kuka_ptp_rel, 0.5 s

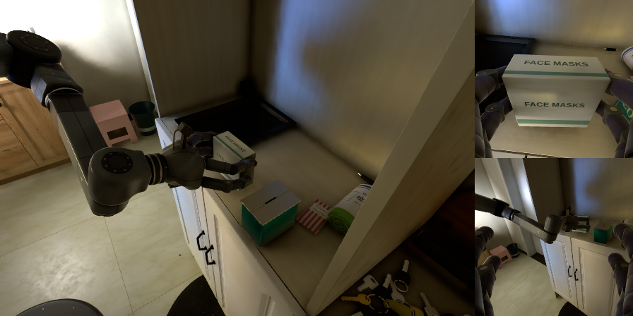R joints 7 25 9 122 112 -86 47, 532 -98 281, 1 100 -7, 99 -2 -14, 151, tips 22 -87 176, 22 87 176, -22 87 176, -22 -87 176. L joints 30 61 -60 105 -13 -85 -162, 689 474 87, 62 71 -34, 76 -65 3, 102, tips 22 62 176, 22 -59 176, -22 -59 176, -22 62 176. Torso joints 844. Camera 799 31 498, -16 72 -67, 98 21 0

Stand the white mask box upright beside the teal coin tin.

R: PTP_REL {A1 -0.03, A2 0.00, A3 0.02, A4 0.06, A5 0.01, A6 0.01, A7 0.01}
L: PTP_REL {A1 -0.72, A2 0.63, A3 -1.59, A4 0.32, A5 -3.69, A6 1.47, A7 0.26}
L: GRIP(87.5)
